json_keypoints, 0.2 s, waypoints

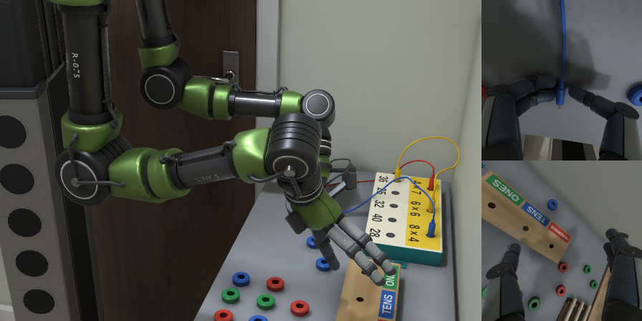R 466 -315 141, 58 -21 -79, 35 -81 47, 126, tips 0 -75 146, 12 74 147, -12 74 147. L 446 69 0, 0 0 -100, -8 -100 0, 17, tips 0 18 129, 12 -16 130, -12 -16 130. Base. Camera 294 -1109 713, -1 90 -44, 100 1 0
{"right": {"points": [396.9, -290.4, 236.0, 440.8, -256.2, 107.0, 491.7, -374.7, 175.6], "thumb": [0.0, -74.9, 145.6], "index": [11.5, 73.7, 146.7], "middle": [-11.5, 73.7, 146.7]}, "left": {"points": [446.0, 69.3, 120.3, 444.2, 50.7, 0.3, 447.4, 87.8, 0.3], "thumb": [0.0, 18.0, 128.9], "index": [11.5, -16.3, 130.2], "middle": [-11.5, -16.5, 130.3]}, "base": [0.0, 0.0, 0.000]}

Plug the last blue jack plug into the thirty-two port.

{"right": {"points": [397.1, -290.0, 236.1, 441.0, -255.8, 107.1, 492.0, -374.3, 175.8], "index": [11.5, 73.6, 146.8], "middle": [-11.5, 73.6, 146.8]}, "left": {"points": [445.6, 70.1, 117.6, 444.0, 56.1, -2.4, 446.4, 84.9, -2.4], "thumb": [0.0, 13.9, 128.9], "index": [11.5, -11.3, 130.3], "middle": [-11.5, -11.4, 130.3]}}
